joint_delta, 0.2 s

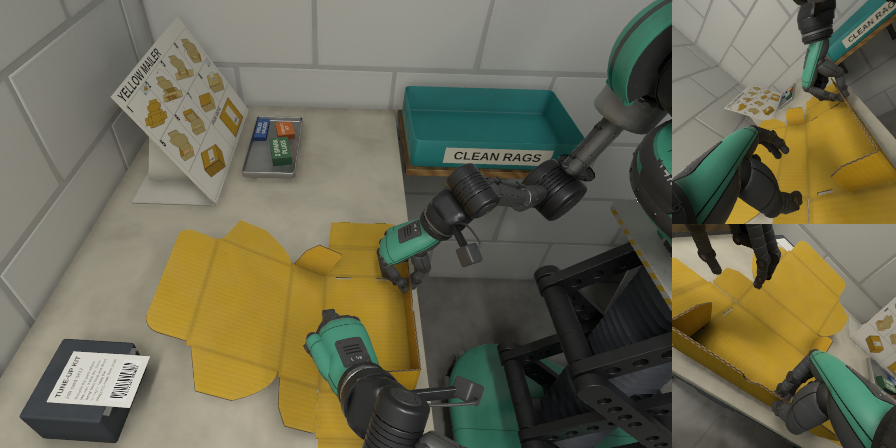R joints 21 2 -37 112 -8 -98 35, 440 -10 54, -13 -1 -99, 99 0 -13, 0, tips 15 31 123, 22 43 123, 6 43 123, -11 43 56, -22 42 51. L joints 62 58 -68 90 121 -43 -69, 545 162 97, 20 -29 -94, -28 90 -34, 55, tips 15 -12 124, 23 -82 126, 6 -82 125, -10 -40 66, -21 -39 60. Torso joints 254. Base. Camera 545 483 670, 2 -72 -69, -100 -4 2

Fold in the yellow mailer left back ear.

R495503499493499507502500t506538482i495485491m497483488r500500500l501499501 L440425603314623410237501t500500501i500500500m500500501r500501500l500500500 B500500500
